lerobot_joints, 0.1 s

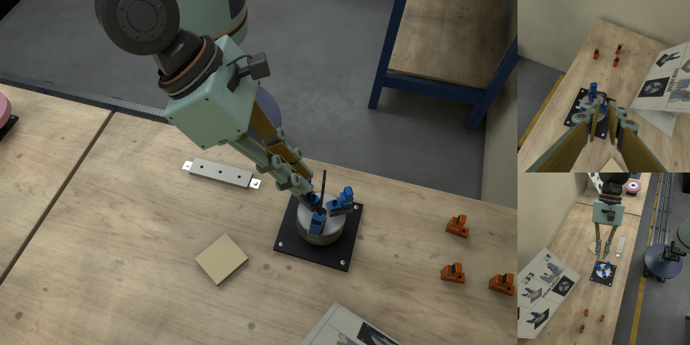R joints 67 39 111 68 36 -139, 498 -657 209, 58 1 -82, 18 -98 11, 17. Torso joints 220. Camera 582 -992 778, -22 48 -85, 94 32 -6
{"j1.pos": 67.5, "j2.pos": 39.3, "j3.pos": 111.3, "j4.pos": 67.7, "j5.pos": 35.5, "j6.pos": -139.4, "grip.pos": 10, "t1.pos": 220.1}

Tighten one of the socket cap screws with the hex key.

{"j1.pos": 66.9, "j2.pos": 37.3, "j3.pos": 108.6, "j4.pos": 55.0, "j5.pos": 39.0, "j6.pos": -137.6, "grip.pos": 14, "t1.pos": 220.1}
